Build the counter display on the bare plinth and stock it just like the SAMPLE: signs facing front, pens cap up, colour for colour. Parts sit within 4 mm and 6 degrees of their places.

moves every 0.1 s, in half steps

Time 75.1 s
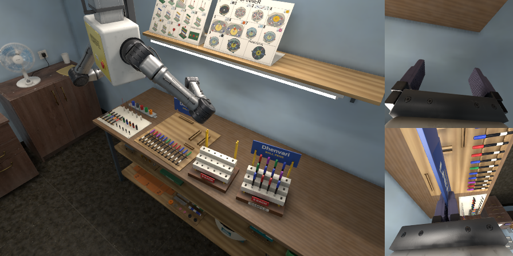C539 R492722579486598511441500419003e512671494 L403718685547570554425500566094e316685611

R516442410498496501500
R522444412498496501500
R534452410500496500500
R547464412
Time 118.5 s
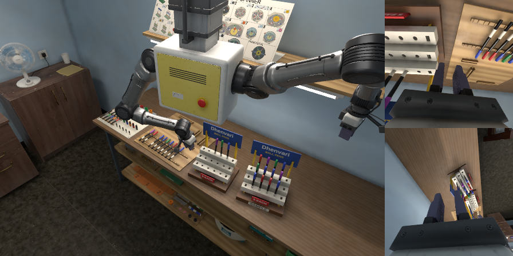C539 R652662436500600500426500432024e606563393 L494752516517597517426501568022e409691531

L450524529473498526500
L450530530471498526500e495484547
L451532532471500526500e498484548
L450532533473500526500e499486541
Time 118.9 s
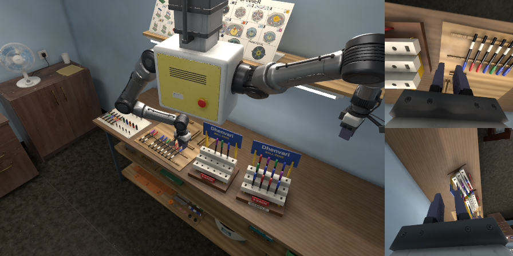C539 R652662436500600500426500432024e606563393 L483758523498600497426501567022e408688540

L450532530473498526500e502488535
L452532529471498526500
L453530531471498526500
L450530530471498526500
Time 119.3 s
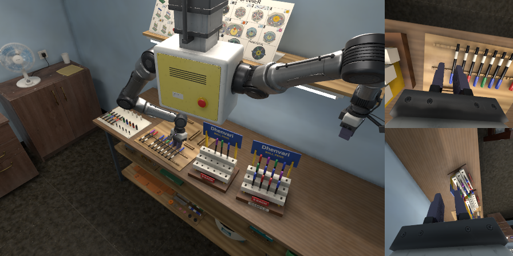C539 R652662436500600500426500432024e606563393 L473765529480595476425501566022e409686547

L450530530473500526500
L456536528474500523500
L462542527477498521500
L477540516486500512500
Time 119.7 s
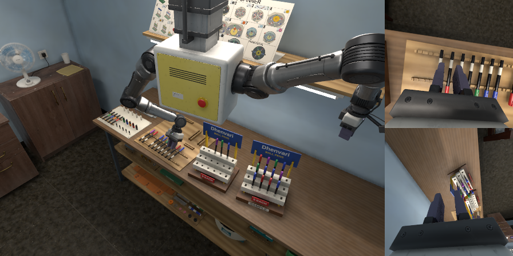C539 R652662436500600500426500432024e606563393 L463772535465584458424500565022e413687550

L490534507494500505500
L497522499
L499512498
hold
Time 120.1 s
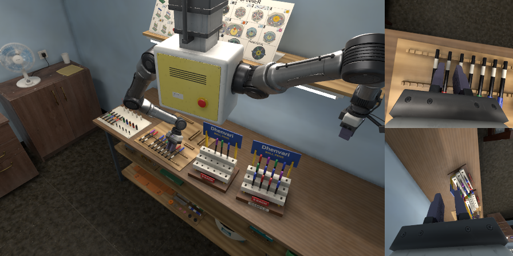C539 R652662436500600500426500432024e606563393 L462777536463582456424500565022e416689550

L500502500
hold
hold
L500514500
L500528500
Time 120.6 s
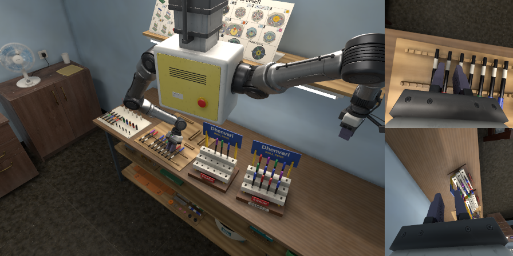C539 R652662436500600500426500432024e606563393 L462779536463582456424500565022e416689550

L502534499
L502530499
L500522500
L500514500500500500486
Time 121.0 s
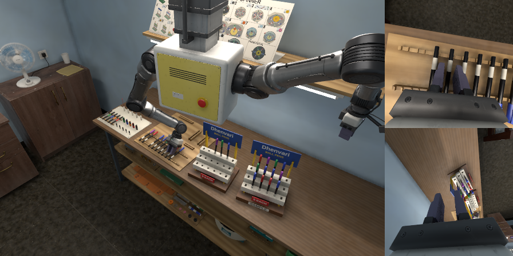C539 R652662436500600500426500432024e606563393 L462785536463582456424500565022e420692548

L500508500
L501506502
hold
L500500500
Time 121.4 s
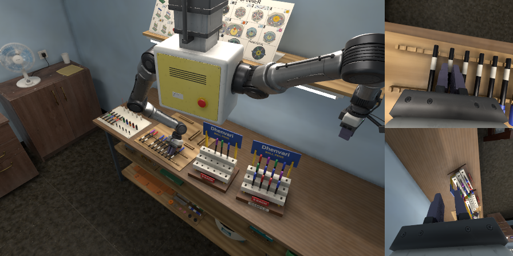C539 R652662436500600500426500432024e606563393 L462786536463582456424500565009e421692548

hold
hold
L500500500500500500497
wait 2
L500484500
L502464499502500499500
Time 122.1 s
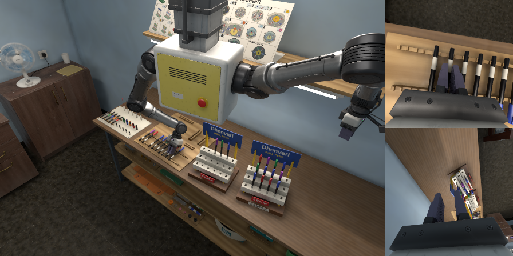C539 R652662436500600500426500432024e606563393 L462784536463582456424500565009e420692548

L508442494506500495500
L520432487512502489500
L533440481520502483500
L541454479526500477500
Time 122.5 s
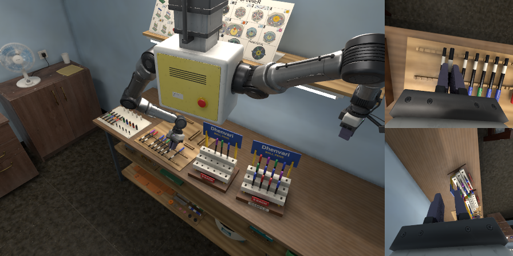C539 R652662436500600500426500432024e606563393 L467771534471590467424500566009e412687549

L544460472527500474500
L545460474527502474500
L547460473527502474500
L545462474527500474500
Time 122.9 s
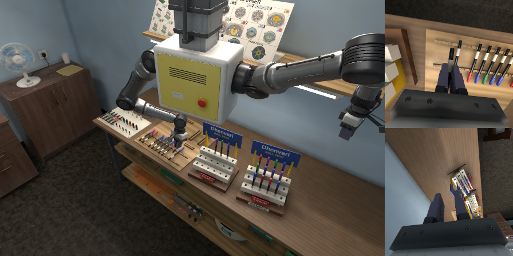C539 R652662436500600500426500432024e606563393 L477763528488598486425501566009e408686545

L545460474527500474500
L545460474527502474500e494504476
L546460476527502474500e498508474
L546462476527502474500e499512469
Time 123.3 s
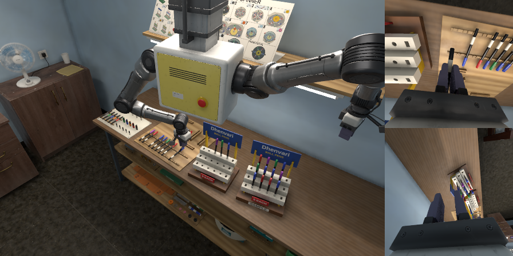C539 R652662436500600500426500432024e606563393 L487754523507600506426501567009e406687539

L547466478529502474500e503514462
L547470478529500474500e505514461
L548472479527500474500
L549478481527502474500
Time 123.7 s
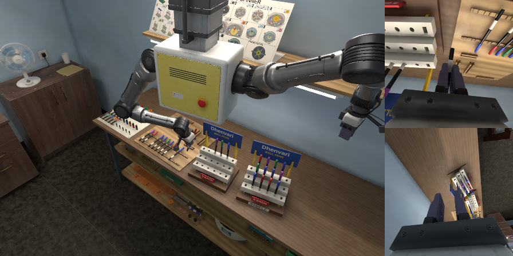C539 R652662436500600500426500432024e606563393 L497748518526593526426501568009e408690531

L550482483527502474500
L550486483529502474500
L548486484529500474500
L550488483527500474500e524518467
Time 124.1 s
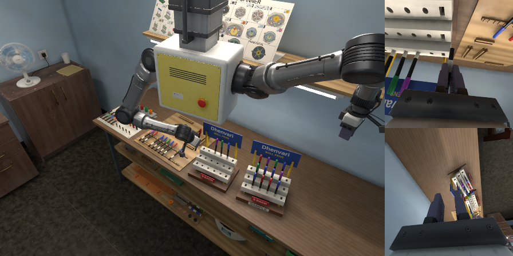C539 R652662436500600500426500432024e606563393 L507745515542579544427501568009e411694522

L550488483527502474500e528518472
L552488487527502474500e530518475
L557490497525502478500
L562496511522500482500
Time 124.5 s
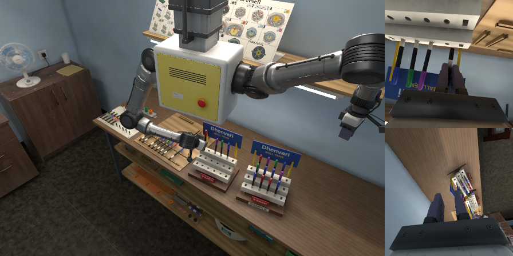C539 R652662436500600500426500432024e606563393 L519743513555561557428500569009e418698517

L547508516512500489500
L522518511
L506516508
L504508503
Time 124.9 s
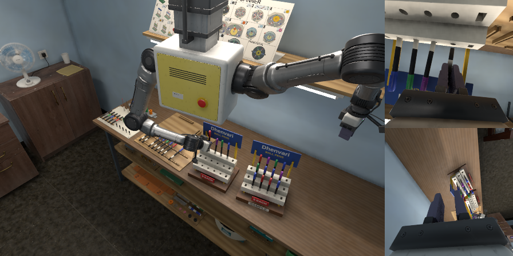C539 R652662436500600500426500432024e606563393 L524745515557558559428500569009e423700517

hold
L498502501
hold
hold
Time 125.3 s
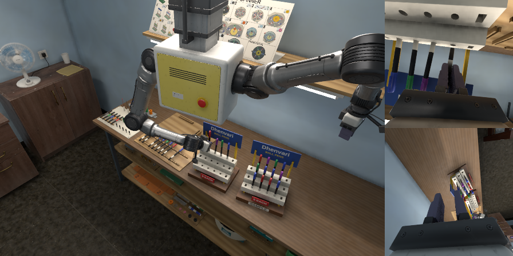C539 R652662436500600500426500432024e606563393 L524746515557558559428500569009e423701517

L500510500
L500520500
L500528500
L500530500
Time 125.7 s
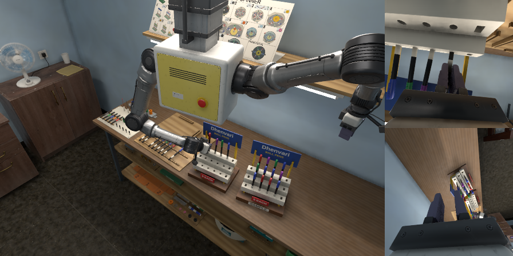C539 R652662436500600500426500432024e606563393 L524750515557558559428500569009e424701516

L500526500
L498518501e507502505
L498514501
L500508500500500500504
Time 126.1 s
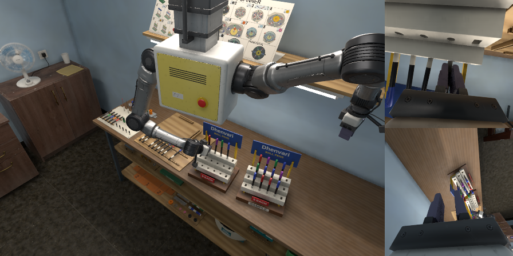C539 R652662436500600500426500432024e606563393 L524754516557558559428500569009e425701517

L500504500
L500502500
hold
hold
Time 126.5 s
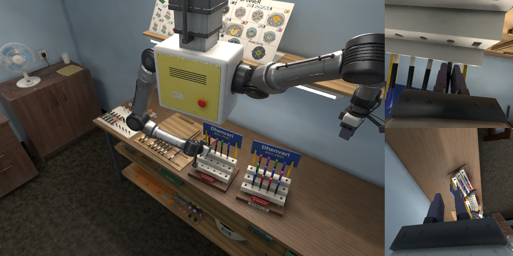C539 R652662436500600500426500432024e606563393 L524754515557558559428500569013e426701517

hold
hold
hold
L490494489500500500509
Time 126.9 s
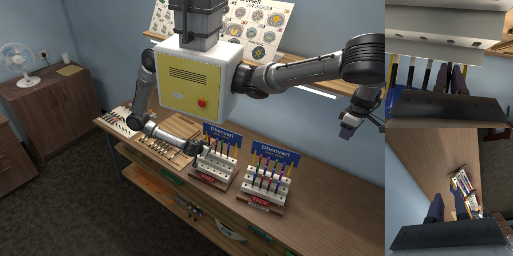C539 R652662436500600500426500432024e606563393 L524754515557558559428500569017e426701517

L479490477
L467484459
L468478447
L501484445502500499500e506502468
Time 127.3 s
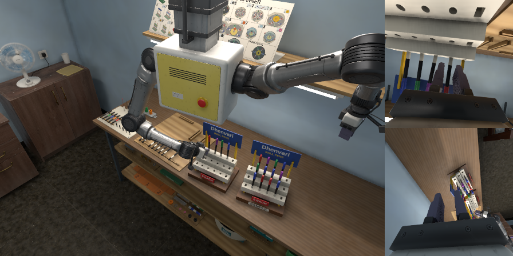C539 R652662436500600500426500432024e606563393 L518751506557558559428500569022e421699513

L538494456502500499505e538514469
L549502481e542516480
L530506502e527510495
L513506511
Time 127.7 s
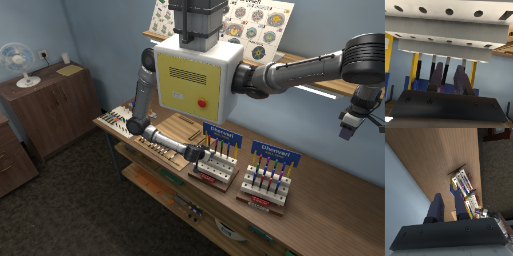C539 R652662436500600500426500432024e606563393 L525751503557557559428500569027e428702509

L508502507
hold
hold
hold
L505504506
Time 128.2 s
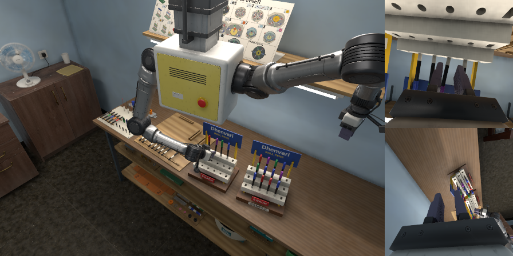C539 R652662436500600500426500432024e606563393 L526751504557557559428500569027e429702509

L514506513
L524510524
L527512526
L524510524
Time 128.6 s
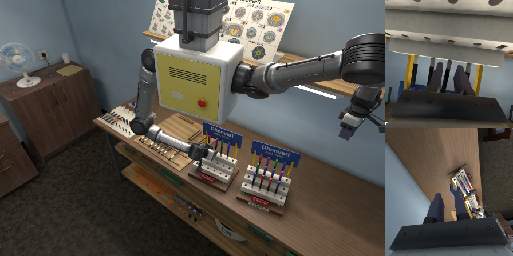C539 R652662436500600500426500432024e606563393 L531753508557557559428500569027e432703510

L515506517500498500481
L508504507
L504502503
hold
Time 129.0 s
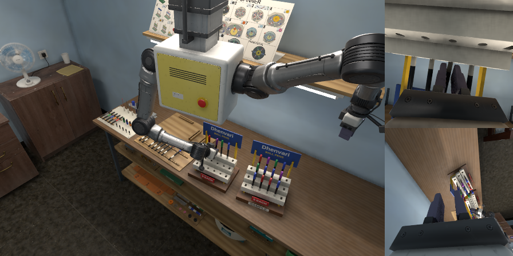C539 R652662436500600500426500432024e606563393 L533754510556557560427500569010e434704511

hold
hold
L500500500
L500500500500500500497
